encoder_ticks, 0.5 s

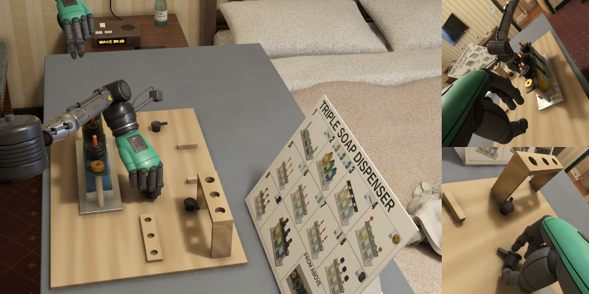R joints 111 12 -107 76 71 -99 126, 602 -71 29, 0 -1 -100, 46 -89 1, 17, tips 15 24 124, 16 70 125, 6 43 72, -10 41 63, -21 39 57. L joints 123 83 -95 101 140 -74 -64, 472 281 202, 13 -27 -96, -16 94 -28, 20, tips 15 -29 125, 24 -64 125, 6 -64 126, -10 -40 66, -21 -39 59. Torso joints 170. Base. Camera 483 -1174 902, 20 80 -56, 98 -22 4
3306,2182,832,2914,2855,917,3477,17,15,24,124,16,70,125,6,43,72,-10,41,63,-21,39,57,3442,2995,967,3199,3642,1210,1324,20,15,-29,125,24,-64,125,6,-64,126,-10,-40,66,-21,-39,59,170,0,0,2048

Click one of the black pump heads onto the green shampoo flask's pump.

3320,2202,841,2945,2851,921,3466,22,15,20,124,16,73,125,6,43,74,-10,40,66,-21,39,59,3442,2995,967,3200,3642,1210,1325,20,15,-29,125,24,-64,125,6,-64,126,-10,-40,66,-22,-39,59,170,0,0,2048
